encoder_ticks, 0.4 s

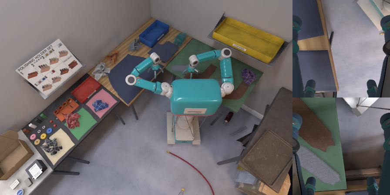R joints 110 28 -67 112 109 -91 19, 289 11 967, 0 0 -100, 0 100 0, 126, tips 0 -73 123, 72 0 123, 0 72 123, -72 0 123. L joints 96 107 -59 133 -55 100 -37, 279 359 1022, 0 0 -100, 0 -100 0, 126, tips 0 73 123, 73 0 123, 0 -73 123, -73 0 123. Torso joints 328. Base. Camera -676 310 2350, 45 9 -89, 4 -100 -8
3295,2364,1291,3323,3289,1010,2262,126,0,-73,123,72,0,123,0,72,123,-72,0,123,3139,3267,1378,3565,1421,3182,1625,126,0,73,123,73,0,123,0,-73,123,-73,0,123,328,0,0,2048

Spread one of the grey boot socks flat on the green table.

3296,2363,1291,3323,3290,1010,2264,126,0,-73,123,72,0,123,0,72,123,-72,0,123,3140,3271,1379,3568,1424,3183,1625,126,0,73,123,73,0,123,0,-73,123,-73,0,123,328,1,3,2013
